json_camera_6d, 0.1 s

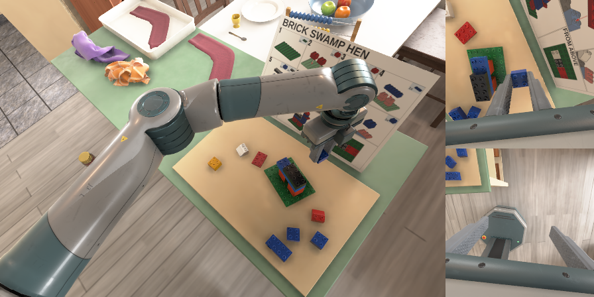R 210 369 227, 14 48 86, 56 68 -47, 128. L 260 13 649, 15 47 87, 87 -48 11, 31. Camera 1532, -15 -48 -86
{"right": {"position": [0.210, 0.369, 0.227], "rotation": [0.816, -0.552, 0.173, 0.560, 0.679, -0.474], "gripper": 0.128}, "left": {"position": [0.260, 0.013, 0.649], "rotation": [-0.468, -0.740, 0.483, 0.871, -0.479, 0.111], "gripper": 0.031}}

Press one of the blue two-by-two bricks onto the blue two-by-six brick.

{"right": {"position": [0.209, 0.369, 0.227], "rotation": [0.816, -0.552, 0.173, 0.560, 0.679, -0.474], "gripper": 0.128}, "left": {"position": [0.201, 0.006, 0.629], "rotation": [-0.437, -0.754, 0.491, 0.888, -0.449, 0.101], "gripper": 0.000}}
